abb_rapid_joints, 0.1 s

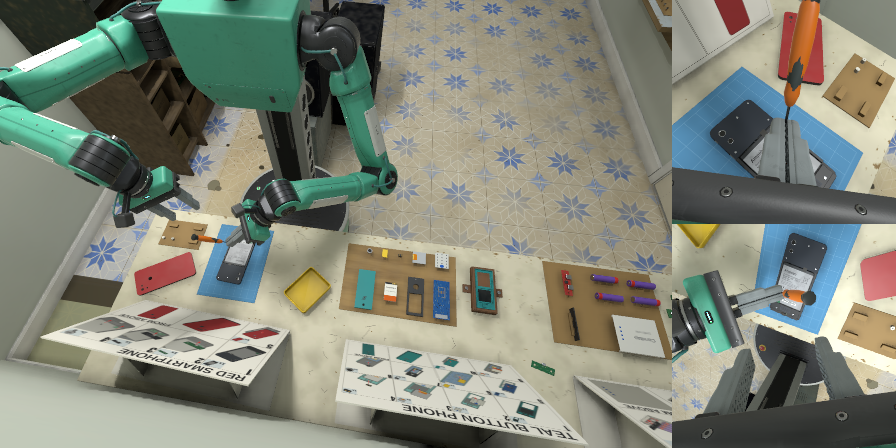R joints 95 33 -86 104 -72 83 47, 528 -49 1089, -13 27 -95, 39 -87 -30, 54. L joints 21 23 -34 121 -133 71 -11, 520 17 925, 37 -69 -62, -88 -48 2, 1. Torso joints 659. Base. Camera 877 368 1751, -48 -8 -88, -14 99 -2
T_ROB_R: MoveAbsJ [95.0,32.5,-85.7,103.9,-72.4,83.1,47.5], vmax, fine, tool0;
T_ROB_R: g_MoveTo 54.4;
T_ROB_L: MoveAbsJ [20.8,23.2,-33.9,121.1,-132.7,70.7,-10.8], vmax, fine, tool0;
T_ROB_L: g_MoveTo 0.8;
Set_torso [659.1];
Set_base [0.0,0.0,0.0];

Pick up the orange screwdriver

T_ROB_R: MoveAbsJ [95.0,32.5,-85.7,103.8,-72.4,83.2,47.4], vmax, fine, tool0;
T_ROB_R: g_MoveTo 49.5;
T_ROB_L: MoveAbsJ [15.8,23.0,-31.2,121.2,-125.8,58.4,-20.2], vmax, fine, tool0;
T_ROB_L: g_MoveTo 2.9;
